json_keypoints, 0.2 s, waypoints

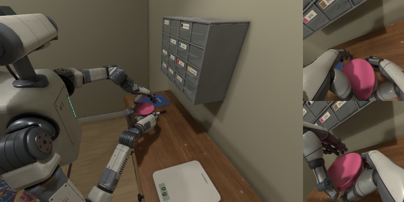R 399 123 121, 2 94 -34, 100 0 7, 88, tips 16 -7 124, 21 97 125, 4 94 126, -13 90 122, -27 91 109. L 401 129 166, 4 -4 -100, -92 -38 -2, 96, tips 15 22 118, 21 -116 118, 5 -116 120, -13 -117 116, -28 -113 96. Camera 272 -451 592, 23 80 -55, 96 -28 0
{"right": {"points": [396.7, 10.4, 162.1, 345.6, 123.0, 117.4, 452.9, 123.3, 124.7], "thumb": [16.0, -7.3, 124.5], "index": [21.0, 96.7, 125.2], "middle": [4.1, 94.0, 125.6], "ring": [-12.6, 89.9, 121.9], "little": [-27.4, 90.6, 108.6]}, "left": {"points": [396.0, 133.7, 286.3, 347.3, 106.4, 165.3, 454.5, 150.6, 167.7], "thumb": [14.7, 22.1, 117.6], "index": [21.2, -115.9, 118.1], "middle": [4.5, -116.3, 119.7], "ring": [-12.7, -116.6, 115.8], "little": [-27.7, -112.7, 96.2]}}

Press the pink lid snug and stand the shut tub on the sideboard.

{"right": {"points": [396.7, 10.4, 162.1, 353.1, 123.0, 117.9, 445.3, 123.3, 124.2], "thumb": [16.7, 26.1, 127.4], "index": [21.3, 76.9, 126.2], "middle": [4.0, 82.5, 125.1], "ring": [-12.6, 86.8, 122.0], "little": [-27.3, 91.3, 108.7]}, "left": {"points": [396.2, 133.4, 296.6, 344.3, 113.1, 175.6, 455.9, 144.7, 178.0], "thumb": [15.0, 22.1, 117.6], "index": [20.6, -115.6, 118.3], "middle": [4.5, -116.4, 119.6], "ring": [-12.6, -116.6, 115.5], "little": [-27.9, -114.2, 95.5]}}
